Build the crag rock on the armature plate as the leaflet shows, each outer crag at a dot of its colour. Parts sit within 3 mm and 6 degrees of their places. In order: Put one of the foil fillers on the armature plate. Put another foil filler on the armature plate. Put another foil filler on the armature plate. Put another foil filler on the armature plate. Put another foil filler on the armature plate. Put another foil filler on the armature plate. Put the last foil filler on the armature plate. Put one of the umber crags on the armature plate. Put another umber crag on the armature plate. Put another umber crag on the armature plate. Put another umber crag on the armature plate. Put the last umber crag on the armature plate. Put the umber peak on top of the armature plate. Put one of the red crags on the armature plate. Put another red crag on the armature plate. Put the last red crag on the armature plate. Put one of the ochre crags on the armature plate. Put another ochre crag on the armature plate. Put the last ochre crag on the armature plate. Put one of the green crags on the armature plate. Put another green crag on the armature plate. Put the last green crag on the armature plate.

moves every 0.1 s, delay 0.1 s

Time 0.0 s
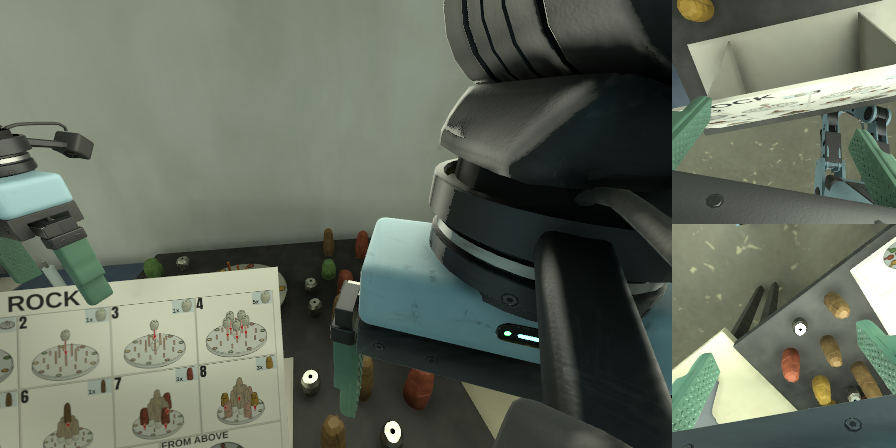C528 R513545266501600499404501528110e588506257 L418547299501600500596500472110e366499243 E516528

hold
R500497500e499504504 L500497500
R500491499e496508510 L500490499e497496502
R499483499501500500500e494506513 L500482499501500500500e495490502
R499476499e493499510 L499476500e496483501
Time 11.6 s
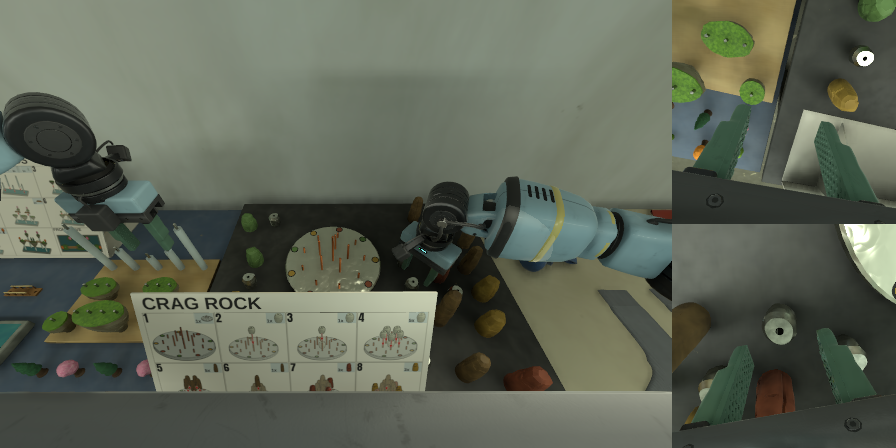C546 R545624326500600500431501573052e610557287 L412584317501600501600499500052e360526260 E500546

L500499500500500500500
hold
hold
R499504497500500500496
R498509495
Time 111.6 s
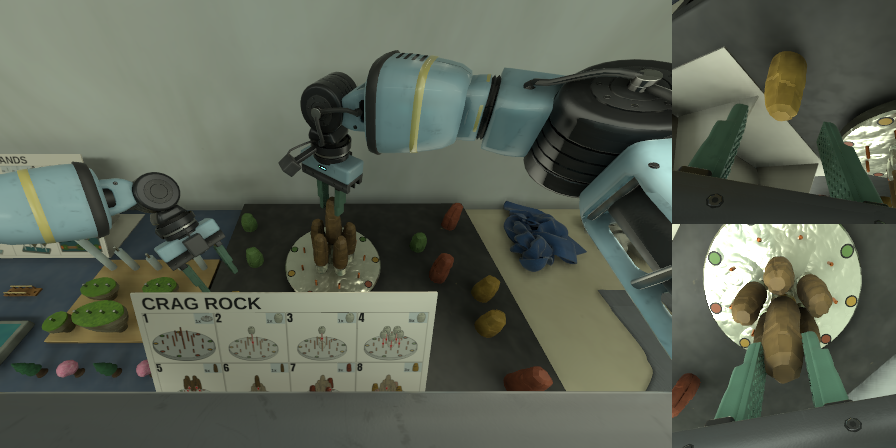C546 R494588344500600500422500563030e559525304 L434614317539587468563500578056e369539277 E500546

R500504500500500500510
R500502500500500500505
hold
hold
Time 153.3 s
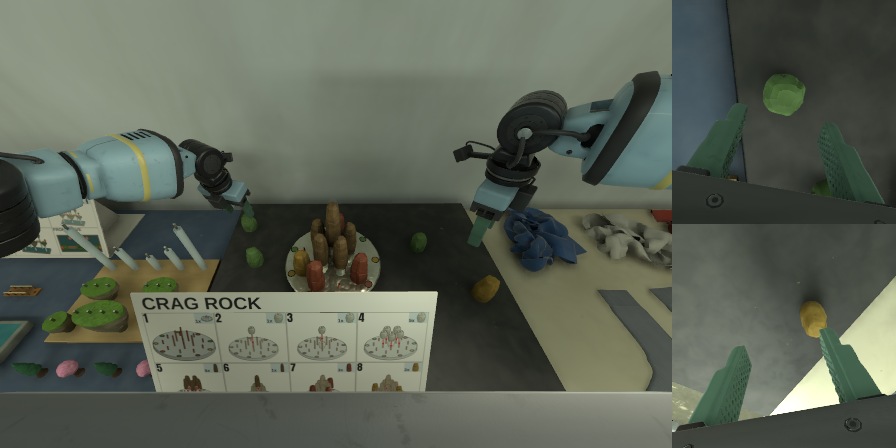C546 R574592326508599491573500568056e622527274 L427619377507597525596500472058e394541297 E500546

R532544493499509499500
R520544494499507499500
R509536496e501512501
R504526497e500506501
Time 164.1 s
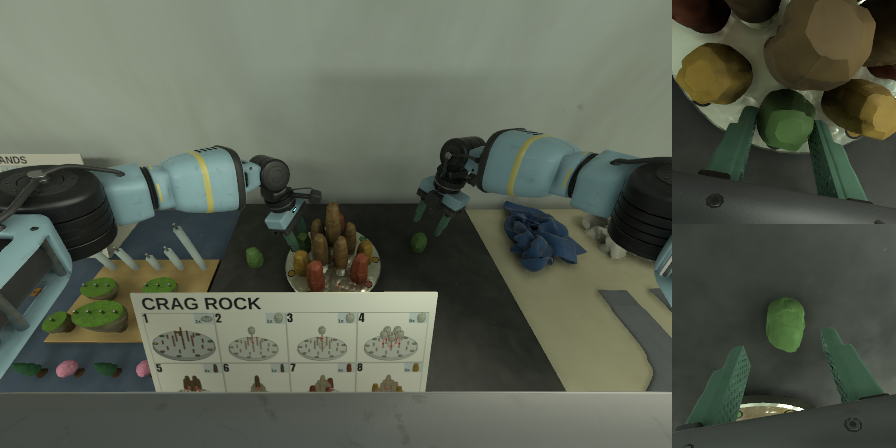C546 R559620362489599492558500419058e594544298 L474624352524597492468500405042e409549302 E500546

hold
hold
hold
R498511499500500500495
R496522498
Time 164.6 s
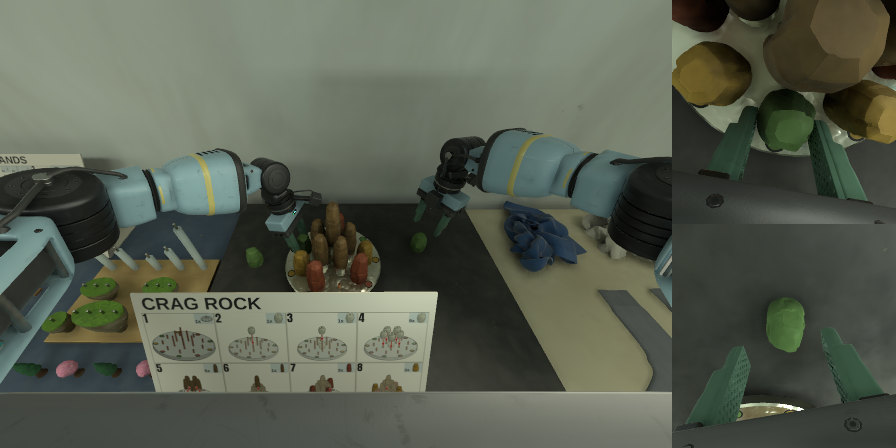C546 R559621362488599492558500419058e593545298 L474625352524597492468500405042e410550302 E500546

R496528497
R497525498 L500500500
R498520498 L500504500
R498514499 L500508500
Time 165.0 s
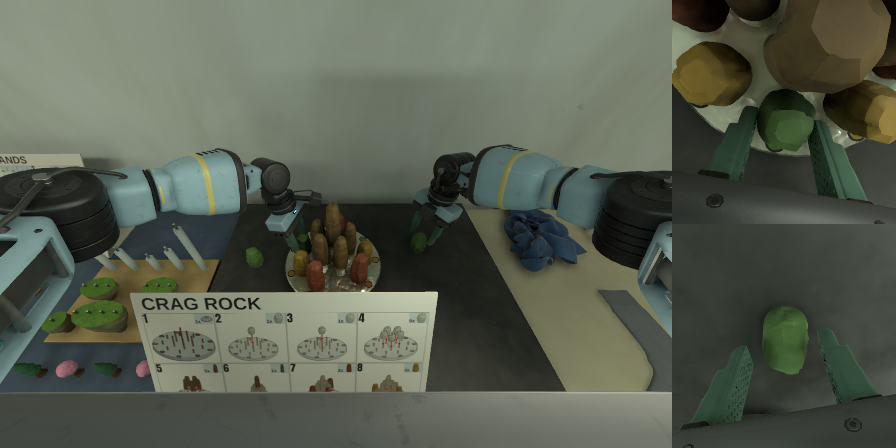C546 R557631361488599491558500419053e592549299 L474625352524597492468500405042e410550302 E500546

R499509500 L500508500
R500504500 L500504500
R500501500
hold
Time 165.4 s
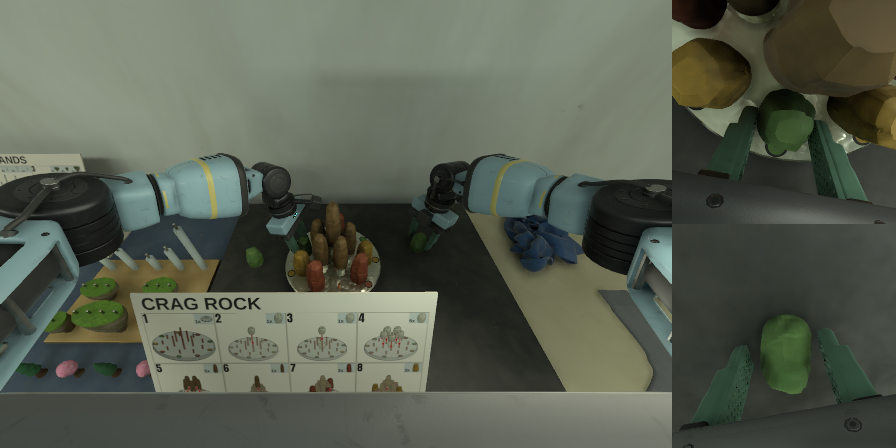C546 R557635361488599492558500419053e591552299 L474628352524597492468500405042e410552302 E500546

R500500500500500500460 L500501500500500500510
R500500500500500500460 L500501500500500500505
R500501500500500500460
R500501500500500500490
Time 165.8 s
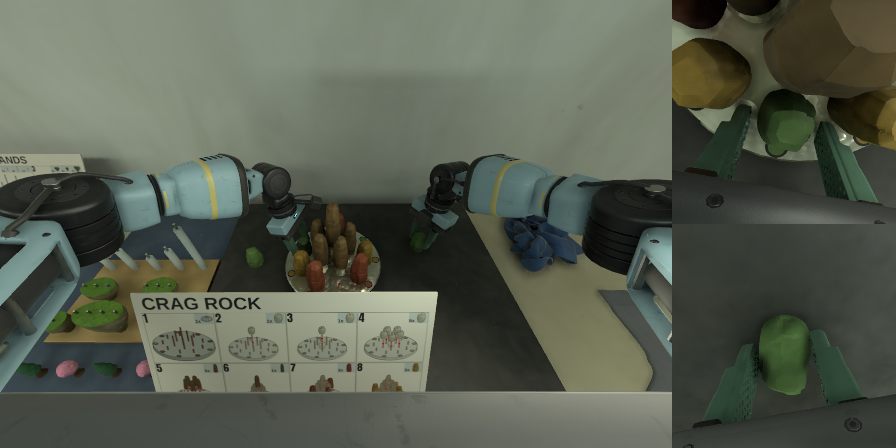C546 R557635361489599492558500419041e591552299 L474628352524597492468500405051e410552302 E500546

R500501500500500500490
R500501500500500500490
hold
hold
L500500500
hold
L500500500
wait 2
R499491500e502491500 L500486500
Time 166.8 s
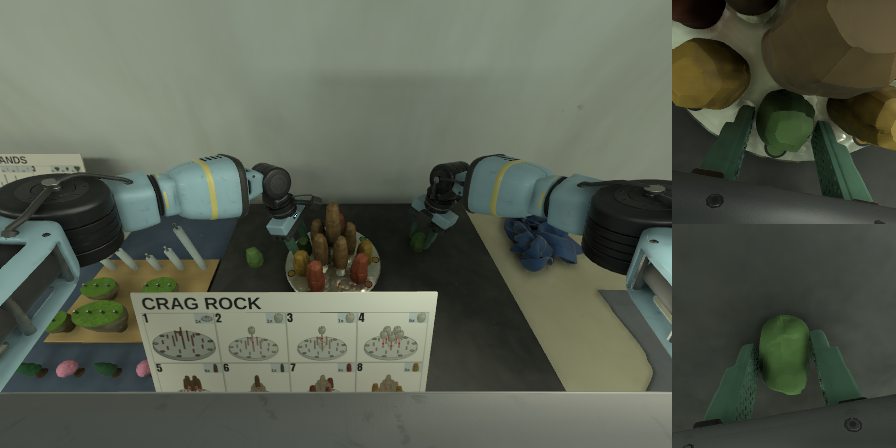C546 R557635361489599492558500419041e591552299 L474628352524597492468500405047e410552302 E500546

R496482499e503485500 L499473500e495483500
R484478500501499500500 L494473499500496500500e491481498
R469483499500498500500 L487483497500491501500
R455486499499497500500 L476492496500482502500
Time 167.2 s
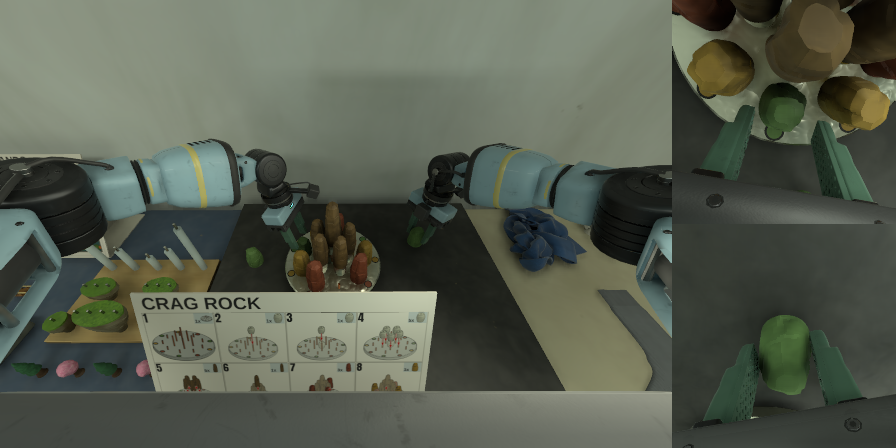C546 R552628361489599492559500419041e590547300 L472619352524597493472500404047e407546302 E500546

R449486499500497500500 L468495496501474503511
R446486499500497500500 L467497496501470503500
R447487499500497500500 L469499495500470504500e477487488
R453491499500497500500 L470500495499470504500e481487489
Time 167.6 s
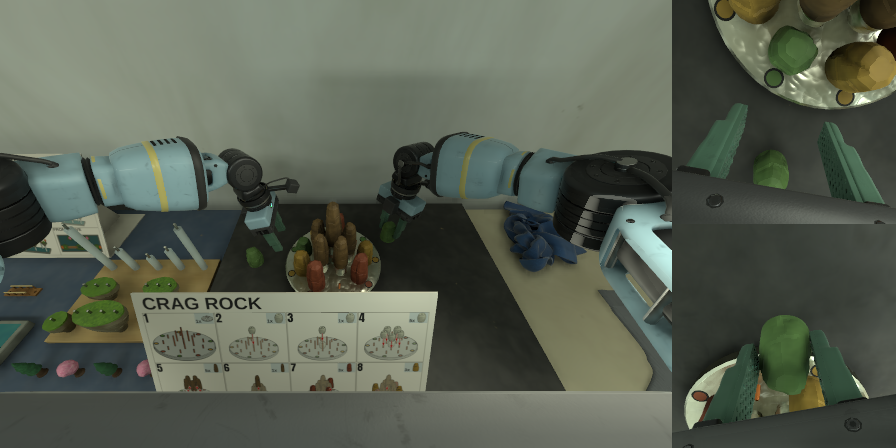C546 R528622360489599491563500423041e575545305 L457617349520598503516500401058e394540296 E500546

R461494499 L470501495499470503500e481489489
R470499499500498501500 L469503494499470503500
R478500500 L468503494499472503500
R489500500 L472503495499477502500
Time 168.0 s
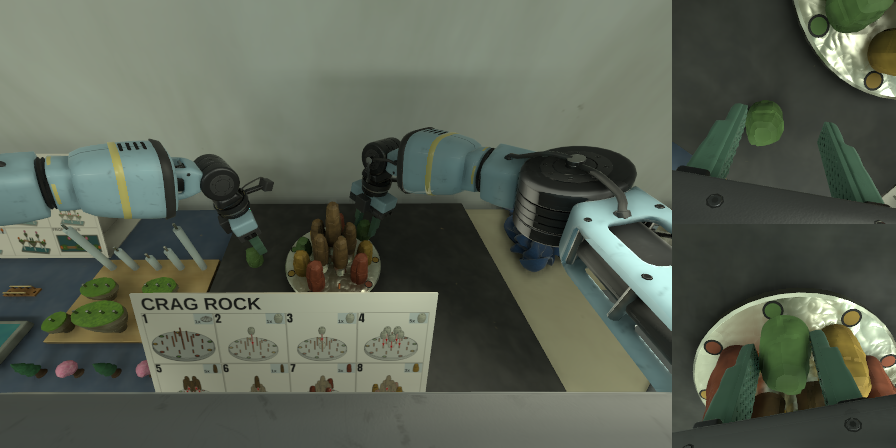C546 R515621360489599491565500424041e566545305 L446618347514599509552500415058e388537292 E500546

L478506495498483502500
L488505497499491501500
hold
hold
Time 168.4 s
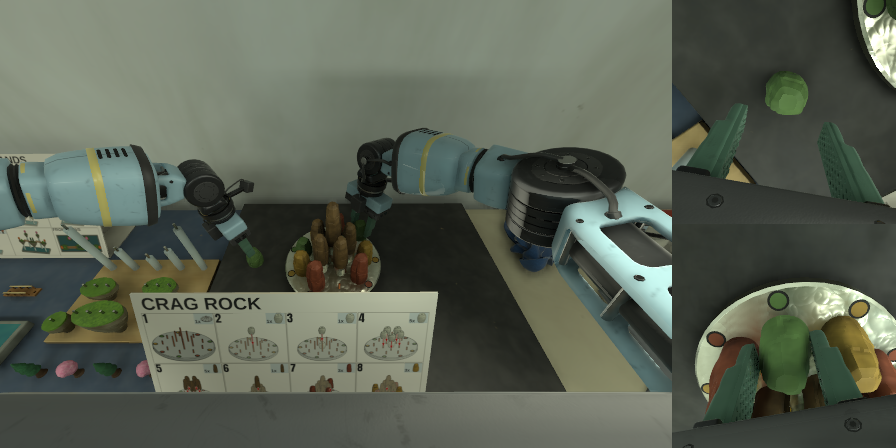C546 R513621360489599491565500424041e564545306 L438619345510599510569500428058e382537288 E500546

hold
R496501498
R493503496
R494504496
R497503498
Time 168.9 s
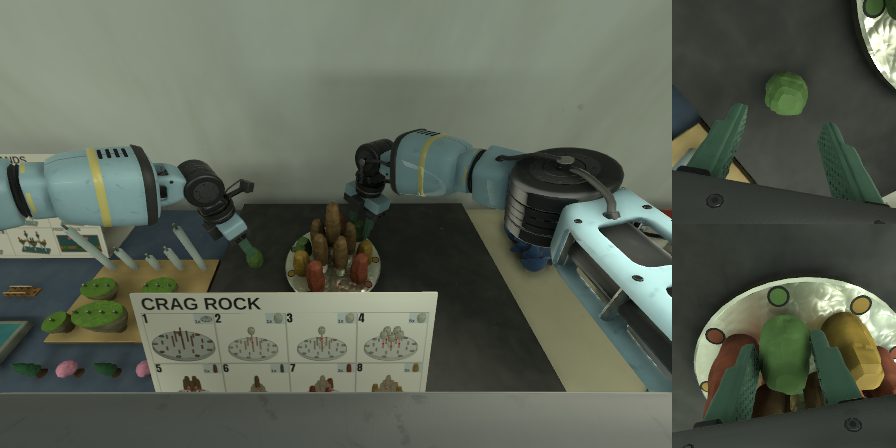C546 R511621359489599491565500424041e563546306 L438619345510599510569500427058e382537288 E500546

R499503499
R500504499
R500507500
R500509500
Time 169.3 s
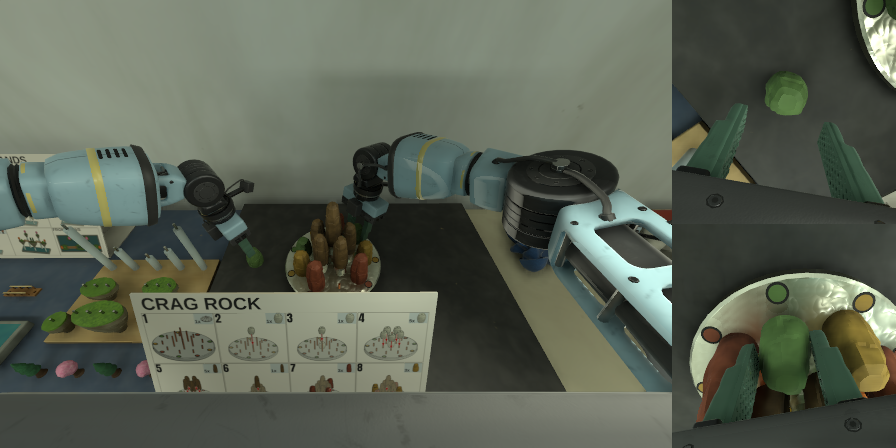C546 R511623358489599491565500424041e563546306 L438619345510599510569500427058e382537289 E500546

hold
hold
hold
R500500500 L501511500500500500495
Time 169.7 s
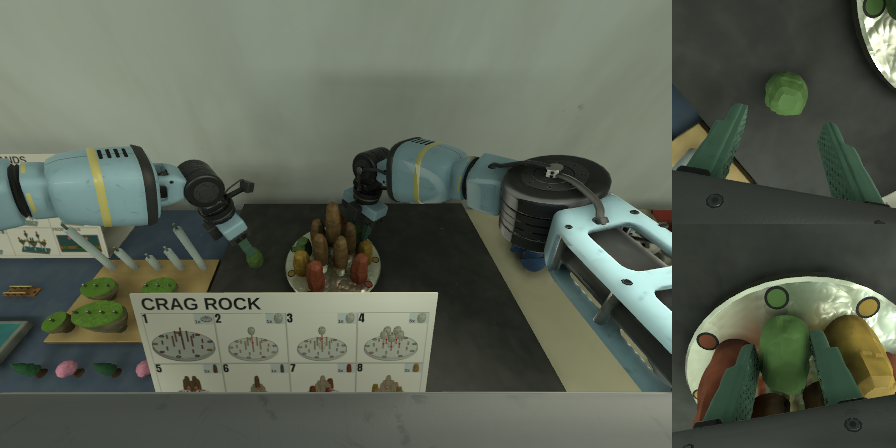C546 R511625358489599491565500424041e563548306 L438619345510599510569500427058e382537288 E500546

L502522501
L502528502e509511507
L502525503
R500504500 L502519502
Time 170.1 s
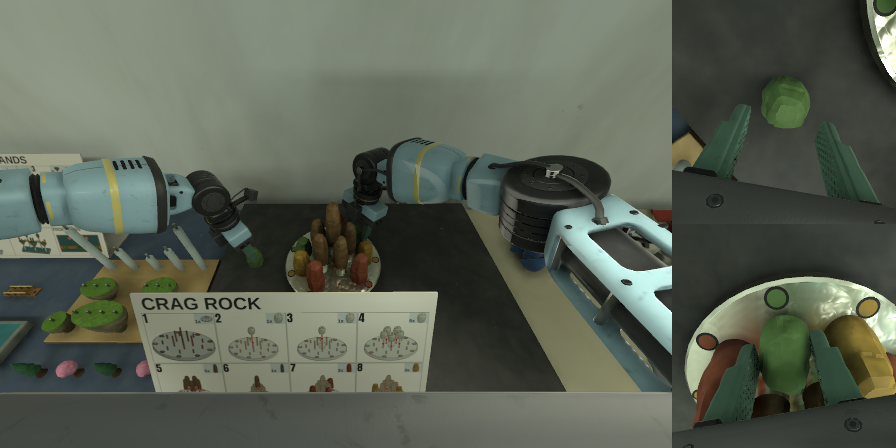C546 R511626358489599491565500424041e563548306 L439627346510599509569500427053e385540290 E500546

R499509500 L501514500
R499508500 L500508501
R500504500 L501504501
L501502500
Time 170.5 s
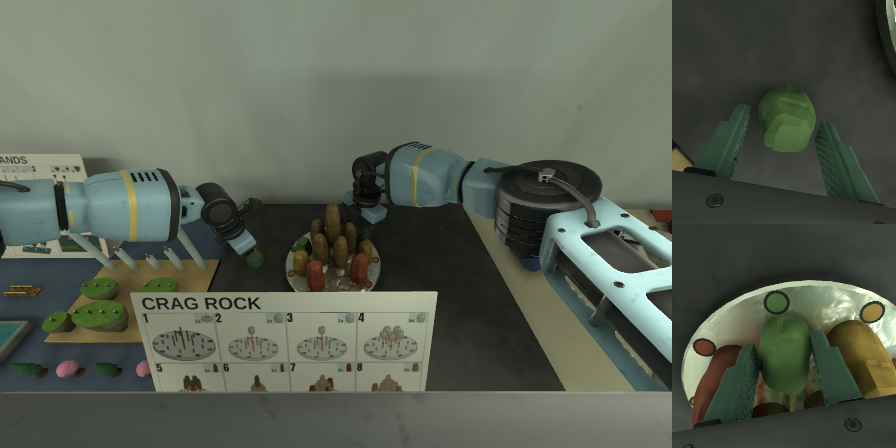C546 R511628358489599491565500424041e562550306 L439634346510599510569500427053e386544292 E500546

hold
hold
R500500500500500500510 L500499500500500500460
R500500500500500500505 L500500500500500500460
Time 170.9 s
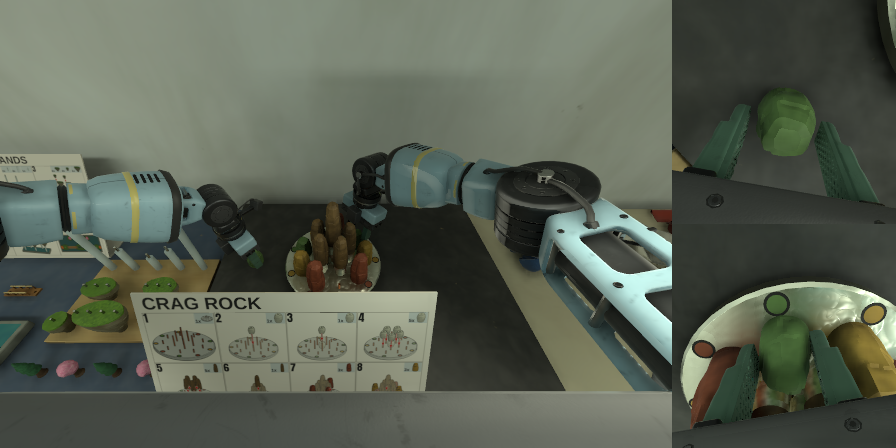C546 R511629358489599491565500424041e562550306 L439634347510599510569500427053e387544292 E500546

L500500500500500500460
R500501500 L500501500500500500490
L500501500500500500490
L500501500500500500490
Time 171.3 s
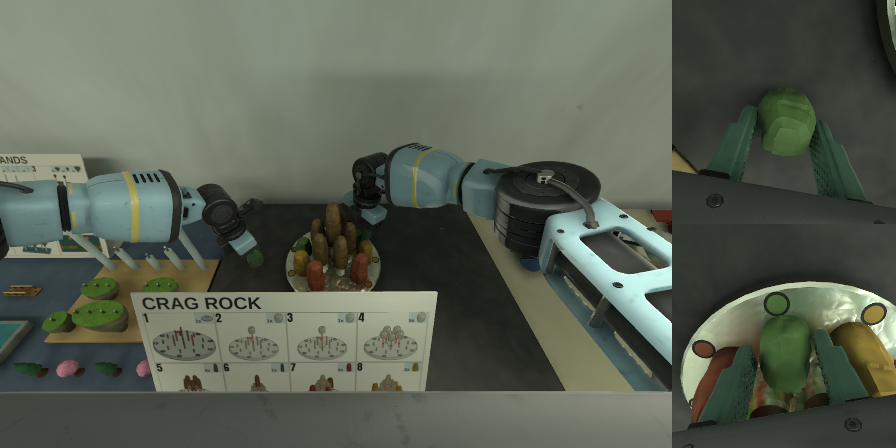C546 R511629358489599491565500424046e562550306 L439634347511599510569500427042e387544292 E500546

hold
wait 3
R500486500 L500485500500499501500
R500474500 L502467499500496500500
R503472499 L509451497500491500500e497472496
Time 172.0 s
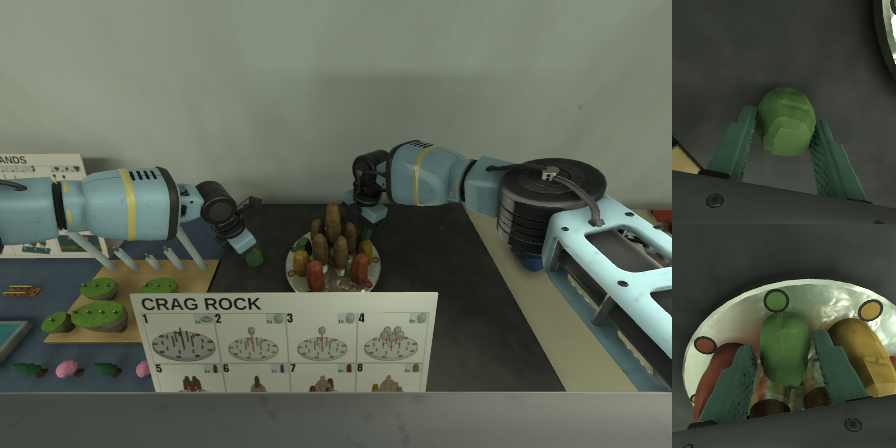C546 R511625358489599491565500424046e562549305 L440630346510599510570500428042e386543291 E500546

R510479496500500500504 L517447492500486500500e502468498
R526478493 L528446490500482500500e508468501
R541475490 L535451486500480500500e514471504
R548474488 L542457483500478500500e520473507
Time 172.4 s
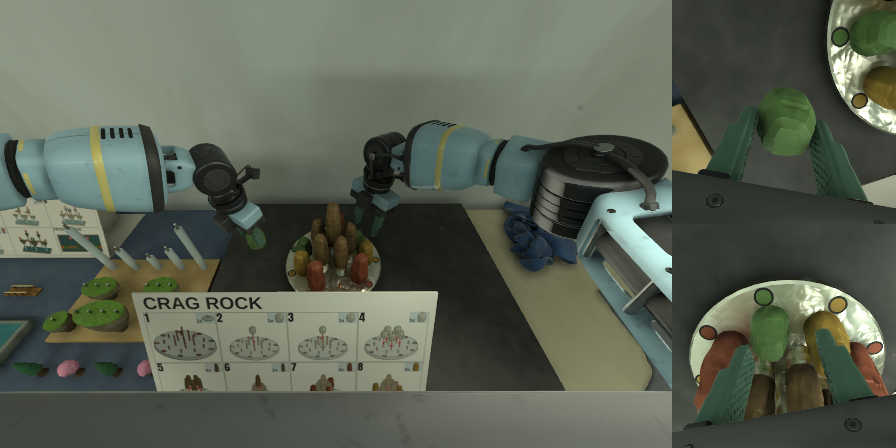C546 R521613356489599491565501424050e576539304 L451605342507599512586500449042e388527291 E500546

R549474487 L546463480500477500500e527474509
R549477486 L549470478500476500500e533476510
R548477487 L552475478500476500500e539478511
R544481488 L555484477500476499500e545482512
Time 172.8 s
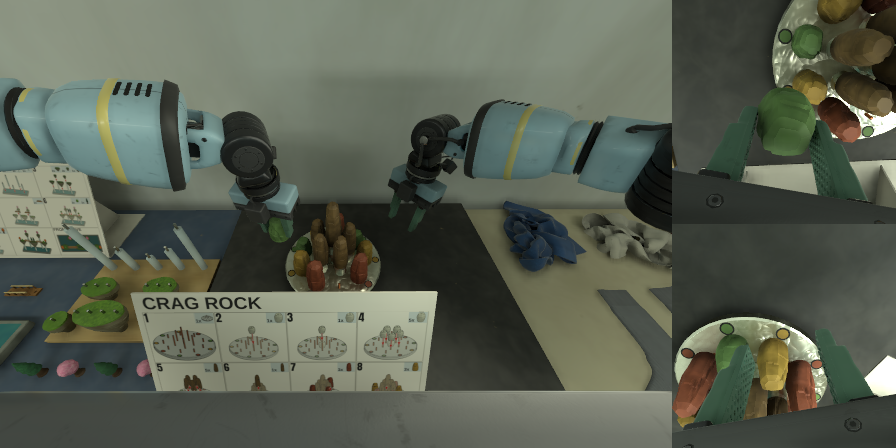C546 R540604351489599492565501424050e591533299 L468593334503599514597500478042e398519294 E500546

R539485489499500499500 L555493476500477499500e549486511
R529487493 L552503477501479499500e550493510
R521492495 L546515480501482500500e548501509
R511498497 L534532485500484499500e540513510
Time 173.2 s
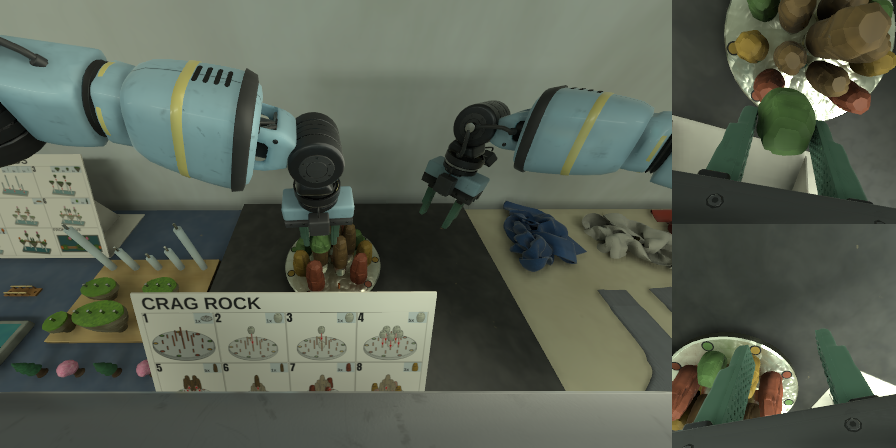C546 R554597347489599491565500424050e604529291 L491592324498599514599500510042e418512299 E500546

L523541491500487499500e531519509
R499501500 L511548495500491500500e521525509
L504547498e514525507
L500539499500498499500e508522505
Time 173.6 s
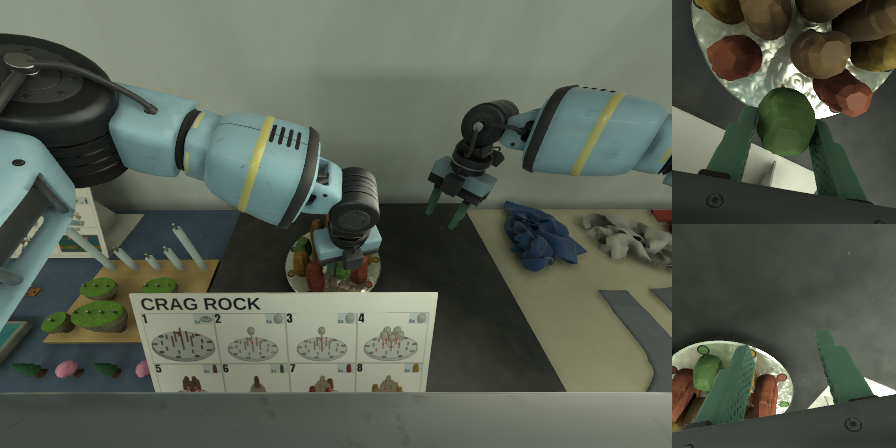C546 R556597346490599491565500424050e607528289 L500610319496599513596501527042e433520302 E500546

L500528500
L499515500
hold
hold
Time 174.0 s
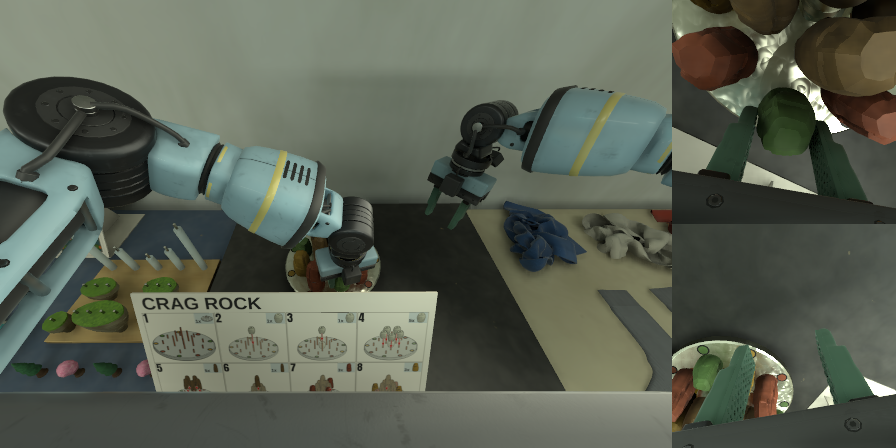C546 R556597346490599491565500424050e606529290 L500620320496599513596500528042e435528304 E500546

hold
L499501503
L498502506
L497503505
L498503503
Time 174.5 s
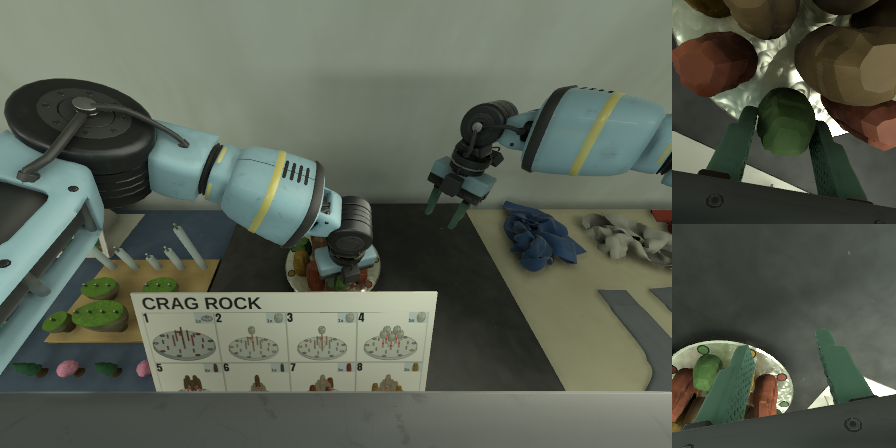C546 R556597346490599491565500424050e606529290 L499621321496599513596500528042e435529305 E500546

L499503501
L500504500
L501507500
L500509500
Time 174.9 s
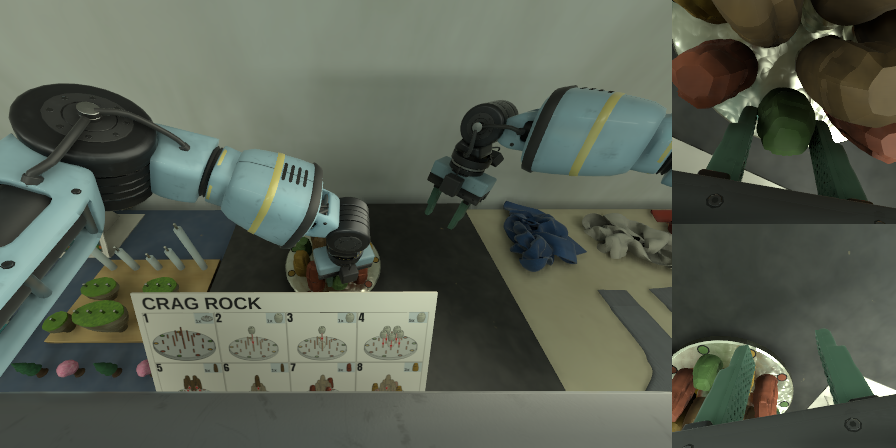C546 R556597346490599491565500424050e606529290 L499622322496599513596500528042e435529305 E500546

L500506500
hold
hold
L500504499
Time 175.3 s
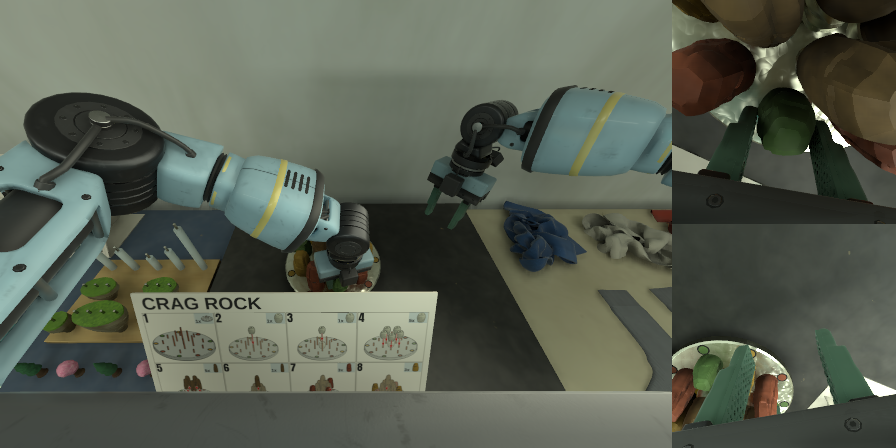C546 R556597346490599491565500424050e606529290 L499625322496599513596500528042e435531305 E500546

L500509500
L500508500
L500505500500500500510
L500502500501500500505
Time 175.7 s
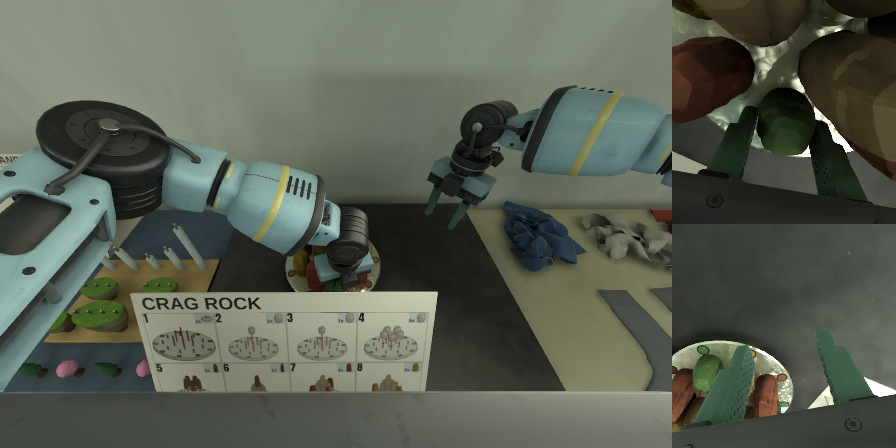C546 R556597346490599491565500424050e606529290 L499628321497599513596500528042e436533305 E500546

hold
hold
L500498500
L500486500e499488498
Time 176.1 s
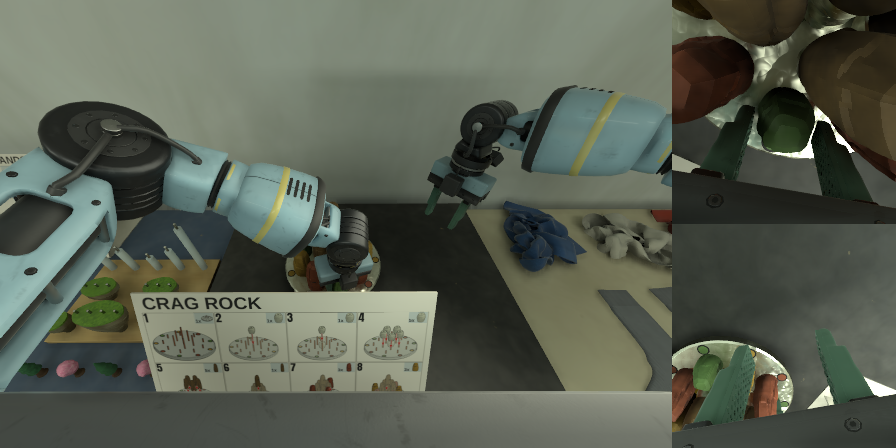C546 R556597346490599491565500424050e606529290 L499628322497599514596500528047e436533305 E500546

L499471500e496479497
L497458499e490473495
L493453497499500500503e484472494
L483450495e475469491
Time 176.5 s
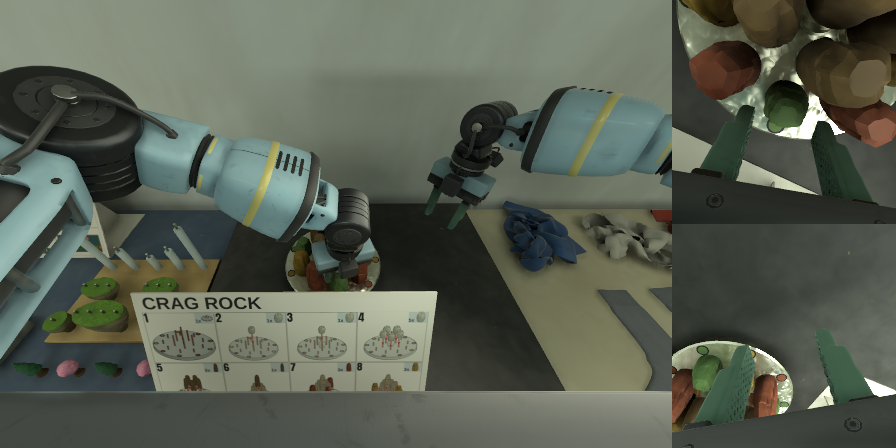C546 R556597346490599491565500424050e606529290 L498614321496599514596500528047e433526304 E500546

L471454492499500500530e466470488
L462459490
L457465488
L453472487
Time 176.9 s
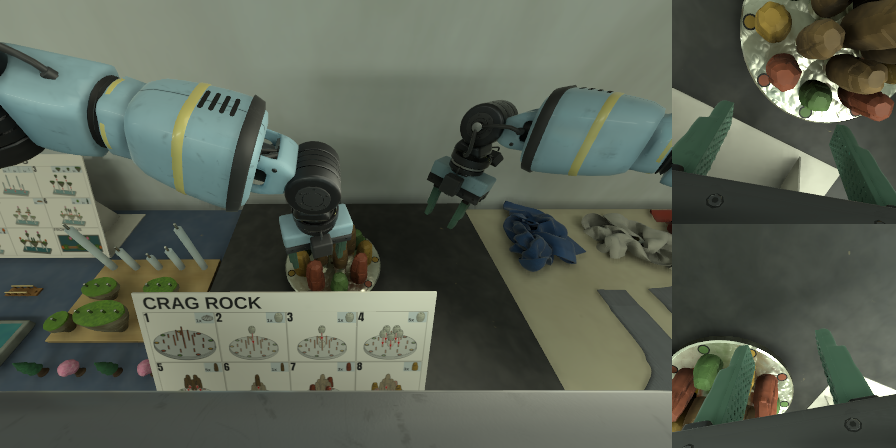C546 R556597346489599491565500424050e606529290 L485595318497599514596499528080e419513299 E500546

L451476487e451486476
L453482487e456490475
L458488488e460495476
L467493491
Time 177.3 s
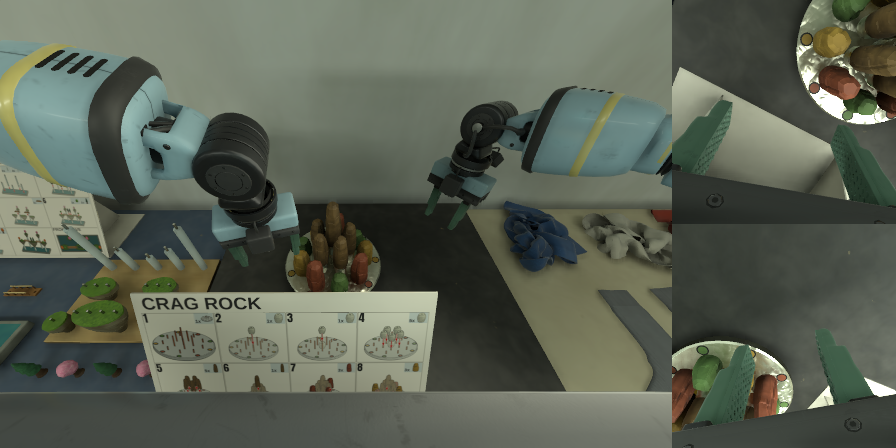C546 R556597346490599491565500424050e606529290 L465585312497599514596499528080e398506289 E500546

L477498494
L488500497
L497500499500500501500
hold
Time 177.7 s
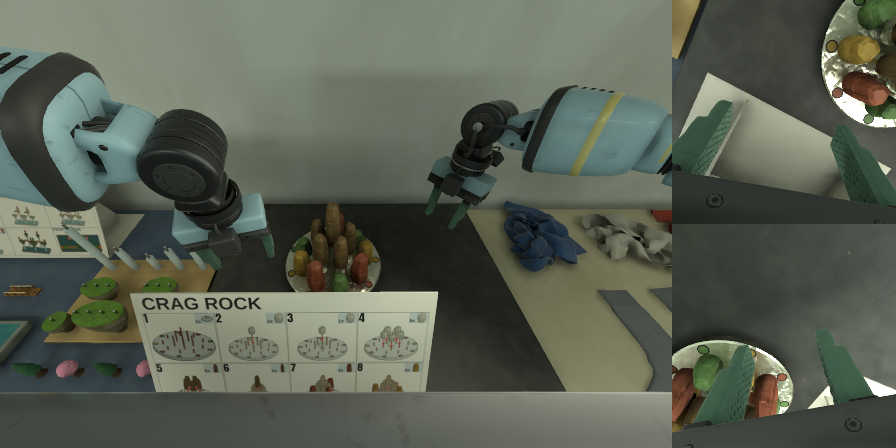C546 R556597346490599491565500424050e607529289 L456584309497599513596499528080e387507282 E500546

hold
hold
hold
hold
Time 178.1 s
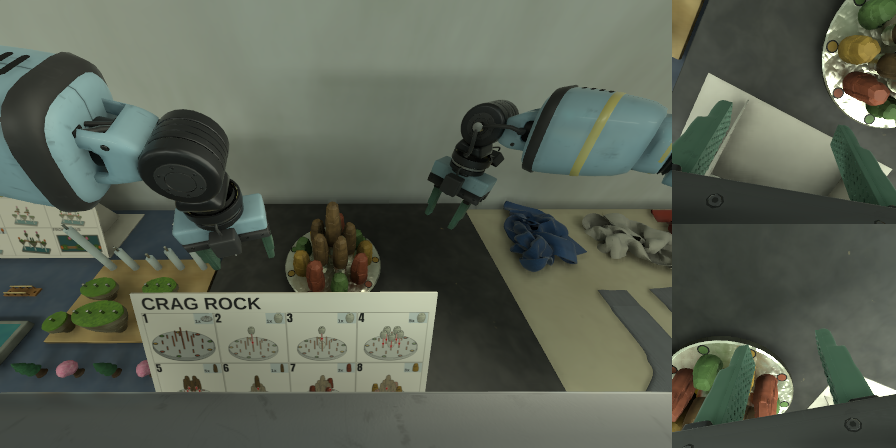C546 R556597346490599491565500424050e606529290 L456584309496599514596500527080e388506282 E500546

hold
hold
hold
hold
